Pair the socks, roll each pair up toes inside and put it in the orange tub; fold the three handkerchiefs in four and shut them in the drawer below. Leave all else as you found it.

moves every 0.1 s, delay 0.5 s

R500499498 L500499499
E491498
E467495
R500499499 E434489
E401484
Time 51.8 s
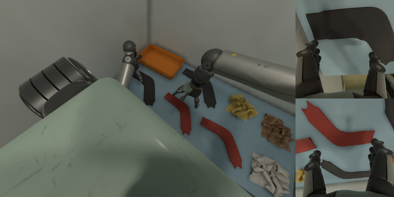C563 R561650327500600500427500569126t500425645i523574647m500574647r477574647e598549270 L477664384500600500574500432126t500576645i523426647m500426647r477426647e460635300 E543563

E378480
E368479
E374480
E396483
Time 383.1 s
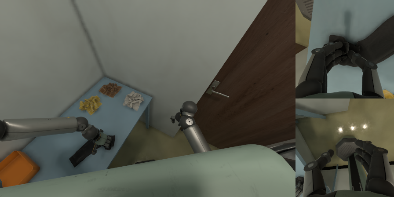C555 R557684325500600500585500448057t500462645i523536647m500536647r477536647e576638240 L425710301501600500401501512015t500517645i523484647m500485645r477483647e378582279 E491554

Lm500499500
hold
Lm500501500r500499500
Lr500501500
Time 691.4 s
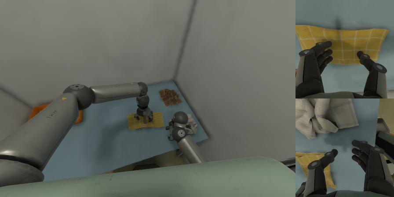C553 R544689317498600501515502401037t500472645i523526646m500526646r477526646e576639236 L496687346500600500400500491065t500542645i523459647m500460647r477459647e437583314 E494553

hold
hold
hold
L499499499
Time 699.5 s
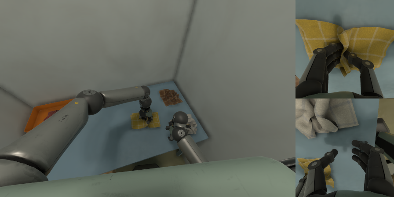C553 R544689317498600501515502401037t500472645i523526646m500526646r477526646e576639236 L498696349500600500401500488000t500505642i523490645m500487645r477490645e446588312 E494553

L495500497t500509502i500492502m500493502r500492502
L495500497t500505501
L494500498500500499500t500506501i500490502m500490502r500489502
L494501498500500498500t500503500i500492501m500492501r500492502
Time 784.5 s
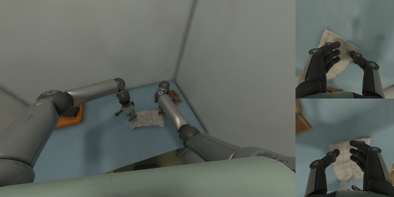C553 R529689361500597476510476403025t500478645i523521646m500521647r477521647e551626290 L468687350506600493436509576024t500521645i523480646m500480647r477481646e416585308 E494553

hold
R501499499
hold
hold
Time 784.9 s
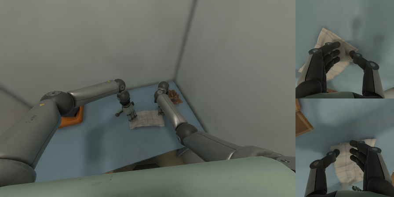C553 R529692362500597476510476404025t500478645i523521646m500521647r477521647e547624292 L468689351506600493434509574024t500521645i523480646m500480647r477481646e418586308 E494553

R500501500
R500503500
R500503500500499500500
R500503500
R500502500500500499500
R500502500
R500503500500500500500
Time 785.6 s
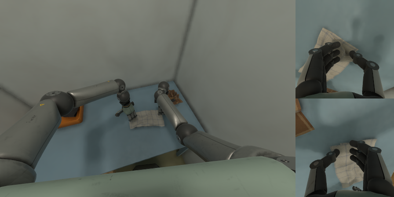C553 R529692362500597476510476403025t500478645i523521646m500521647r477521647e547624292 L468689351506600493434509574024t500521645i523480646m500480647r477481646e418586308 E494553

R500502500
hold
hold
hold
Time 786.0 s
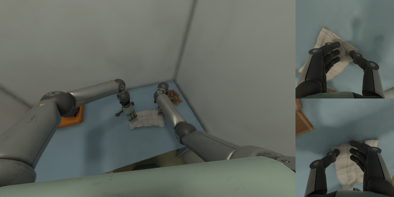C553 R529694363501597476511476404025t500478645i523521646m500521647r477521647e546623293 L468689351506600493434509574024t500521645i523480646m500480647r477481646e418586308 E494553

R500500499t500499501
R500501498
Rt500498501
R501501498
hold
Rt500497501
R499500498
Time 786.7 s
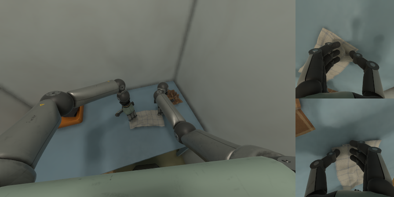C553 R529695363501597476511476404024t500479645i523521646m500521647r477521647e545623294 L468689351506600493434509574024t500521645i523480646m500480647r477481646e418586308 E494553

R497500497t500496501
R495500497
R494500497
R494500497
R493500496
R493500496t500497501
R493500496
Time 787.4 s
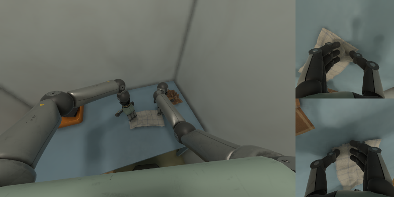C553 R528695363501597476511476403024t500479645i523521646m500521647r477521647e545623294 L468689351506600493434509574024t500521645i523480646m500480647r477481646e418586308 E494553

R494500497
R495500497
hold
hold
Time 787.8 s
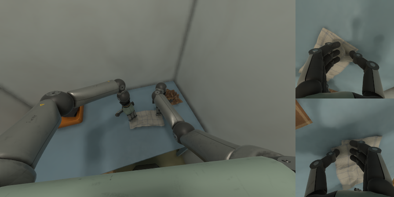C553 R526695363501597476510476403025t500477645i523521646m500521647r477521647e543622294 L468689351506600493434509574024t500521645i523480646m500480647r477481646e418586308 E494553

hold
Rt500498500
hold
hold
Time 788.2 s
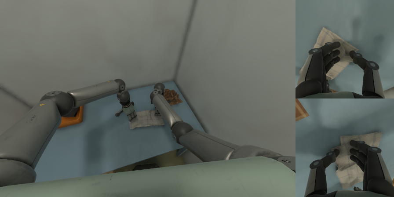C553 R522695362501597476511476403026t500477645i523521646m500521647r477521647e542622293 L468689351506600493434509574024t500521645i523480646m500480647r477481646e418586308 E494553

R500497499 Lt500501500r500499500
R500494498
R501491499t500500501
R501490498t500501500
R501492498501503500500t500502500 L501499499500499500500
R503496497502506500500
R506497494503508499500 L501500500499500501500
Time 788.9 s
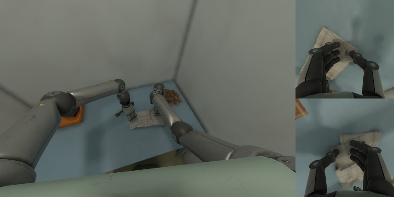C553 R522694362501597476511476404027t500476645i523521646m500521647r477521647e542622293 L468689351506600493434509574024t500521645i523480646m500480647r477481646e418586308 E494553

R508498491504510498500 L502500502498500501500
R510499489505511498500 L503500503498499500500
R511499488504510498500 L502501502498499501500
R509499490504510499500 L502501501498500501500
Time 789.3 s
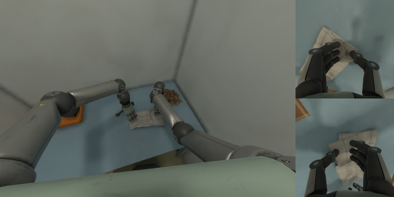C553 R522691362500597477508477403027t500476645i523521646m500521647r477521647e544623293 L468689351506600493433509574024t500522645i523480646m500480647r477480646e418586308 E494553

R507500493504509499500 L501501501
R504503495502506499500 L500504500
R503505498 L500506499
R502507499 L500507499
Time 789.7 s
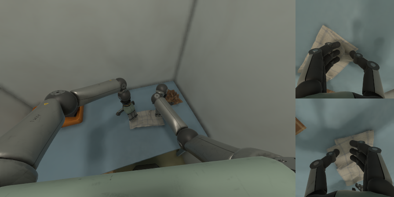C553 R525691359500598482494482402026t500477645i523521646m500521647r477521647e549627288 L469689352506599491433510573024t500522645i523480646m500480647r477480646e421586309 E494553

R501508499e491497504 L500507499
R500507498e491497504 L500506498
R500504498e492497503 L500504498
R500502498 L500502498
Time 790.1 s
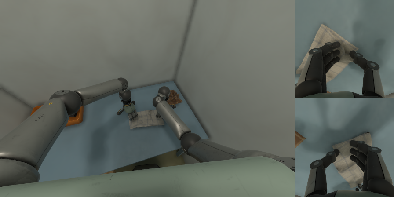C553 R528692356500599487481488403026t500477645i523521646m500521647r477521647e552630284 L469691353505599489433511573024t500522645i523480646m500480647r477480646e424587310 E494553

hold
R501500499
hold
hold
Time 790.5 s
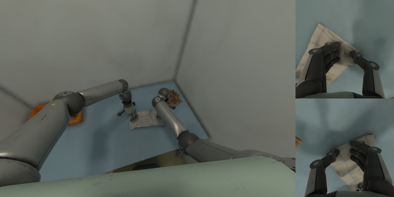C553 R529695356500599487481487403026t500477645i523521646m500521647r477521647e550630284 L469694353505599489433511573024t500522645i523480646m500480647r477480646e426588309 E494553

R500501499 L500501499499500500500
R501502499 L500502499t500501500
L500503498499500500500
L500502498
R500501499t500498500 Lt500502501
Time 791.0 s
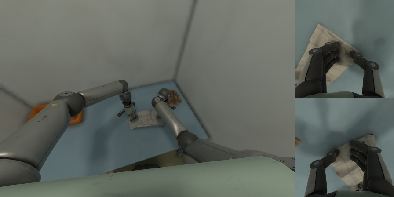C553 R529695356500599487482488403025t500478645i523521646m500521647r477521647e549629284 L469695353505599489433511573024t500522645i523480646m500480647r477480646e426589309 E494553

R500501498500499499500t500496500i500501500m500502500r500502500 Lt500504501i500498500m500498499r500498500
R500501497500498499500t500495501i500502500 L501501497500503500500
R501500496500497500500t500495501 L501501496500505500500t500505501i500498500r500498500
R501501496501496500500t500492501i500504500m500504500r500503500 L500501496500506500500t500507501i500497500m500498500r500497500
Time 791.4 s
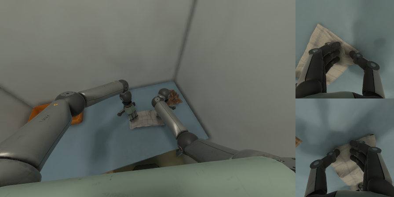C553 R529696357500599488482488402024t500478645i523521646m500521647r477521647e549629285 L469695353505599488432512573024t500521644i523480646m500480647r477480646e428589310 E494553

R501501496501495500500t500494501i500502500m500502500r500502500 L500501496501506500500m500498500
R501501495501496500500t500490501i500505500m500505500r500505500 L501501496501506501500t500508501i500497500m500497500r500497500
R501501495501497500500t500493501i500502500m500502500r500502500 L500501496500505501500
R501500496500497500500t500490501i500504500m500505500r500505500 L500501497500505500500t500509501i500496500m500496500r500497500
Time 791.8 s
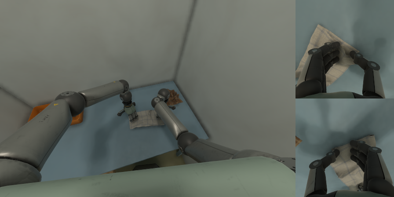C553 R529696356501599488483489402027t500477644i523522647m500522647r477522647e549630284 L469695353504599488434511575026t500522644i523479646m500478646r477479646e428589310 E494553

R501501496500497500500t500492501i500502500m500502500r500502500 L500501497501505500500i500497500
R500501496500497500500t500490501i500505500m500505500r500505500 L500501497501504500500t500510501i500496500m500496500r500496500
R500501496500497500500t500492501i500502500m500502500r500502500 L500501496500504500500
R501501496500498500500t500490500i500505500m500505500r500505500 L500501497500503500500t500510501i500496500m500496500r500496500
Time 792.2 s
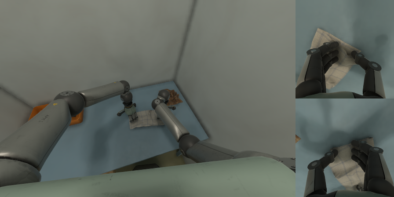C553 R529696355501600491489491401036t500472644i523526647m500526647r477526647e550631282 L470695352502599489441510580033t500526644i523476646m500476646r477476646e427588310 E494553

R501501496500498499500t500489500i500505500m500505500r500505500 L500501497500503500500
Li500498500
R500500499500500500500 Lt500505501
Rt500495500 Lt500503501
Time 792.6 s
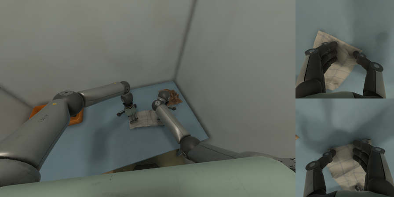C553 R529696354501600492494492401046t500466645i523530647m500529647r477530647e552632281 L470695351501600490446509584042t500532645i523472646m500472646r477472646e426588310 E494553

R500501499t500502500i500498500m500498500r500498500 L499502499t500502501
Rt500509499i500496499m500495499r500495499 Lt500501501
Rt500514499i500493499m500493499r500493499
Rt500514498m500494499 Lt500500501
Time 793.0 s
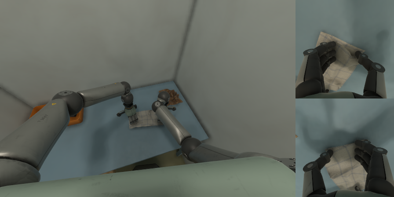C553 R529696353502600492496493400058t500459645i523534647m500534647r477534647e553633280 L470695350501600491449508586050t500537645i523469646m500469646r477469646e426588310 E494553

Rt500510499i500495500m500495500r500495500
Rt500505500i500496500m500496500 Lt500499500
Rt500502501r500497500 L499502498499500500500
Rt500500501m500498500 Lt500499500
Rt500499501 L499502498500500500500t500498500
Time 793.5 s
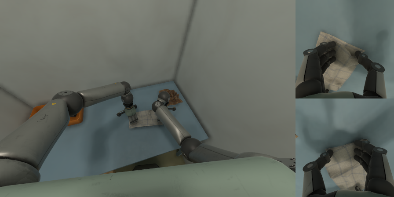C553 R529696353502600493496493400051t500462644i523531646m500531646r477531646e553633279 L470695350500600491449508586049t500536645i523469646m500469646r477469646e426588310 E494553

R500501499501500500500i500499501 L499503497502501502500
L499503496502501502500t500498500
R501501498 Lt500498500
Rr500499501
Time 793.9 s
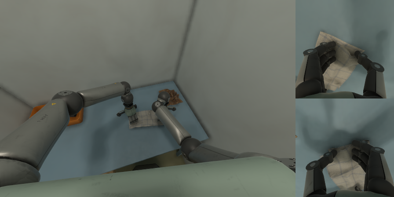C553 R529696352502600492496493400038t500471643i523526646m500526646r477526646e553633279 L470695350500600491449508586049t500535645i523469646m500469646r477469646e426588310 E494553

L499501498t500498500
Lt500498500
hold
L499502498
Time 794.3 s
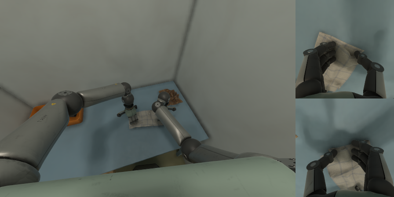C553 R529696353502600494496494400036t500471644i523525646m500525646r477525646e553633278 L470695350498600494450504586048t500534645i523469646m500469646r477469646e425588310 E494553

Rm500499501 Lt500498500
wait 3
R501501500500501499500t500500501m500501500 L500502497500500500500
Rt500499501i500503500m500504500r500503500 L500502496t500501500i500498500m500498500r500498500
R501500498500500500500i500504500m500505500r500504500 L500501496500501500500
R501501497500498500500r500504500 L500501496499502500500t500502500i500497500m500498500r500497500
R501501496t500495501i500505500m500505500r500505500 L500501496499503500500t500504500i500497500m500497500r500497500
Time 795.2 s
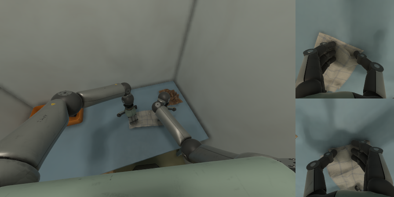C553 R529696352502600494496494400036t500471644i523525647m500524647r477524647e553633278 L470695350498600494450504586046t500532645i523469646m500469646r477469646e425588310 E494553

R501501495500498500500t500497501i500502500m500502500r500502500 L500501495500503500500
R501501495500498500500t500493500i500505500m500505500r500505500 L500501495500502500500t500505500i500497500m500496500r500497500
R501501496t500496500i500502500m500502500r500502500 L500501496499502500500m500498500
R501501496500498500500t500494500i500505500m500505500r500505500 L500501496499503500500t500506500i500496500m500496500r500496500
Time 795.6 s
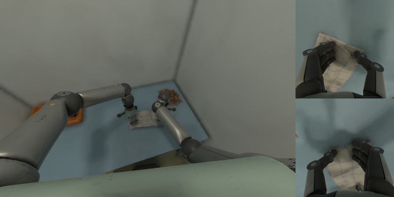C553 R529696352502600494495495400039t500470645i523527647m500527647r477527647e553633278 L470695349498600495451503587048t500534645i523468646m500468646r477468646e424588309 E494553

R501501496t500496500i500502500m500502500r500502500 L500502496
R501501496499499499500t500493500i500505500m500505500r500505500 L500501497500502500500t500506500i500496500m500496500r500495500
R501501496499499499500t500496500i500502500m500503500r500503500 L500501497500502500500r500497500
R501501496500498500500t500493500i500505500m500506500r500506500 L500501497500502500500t500507500i500496500m500496500r500496500
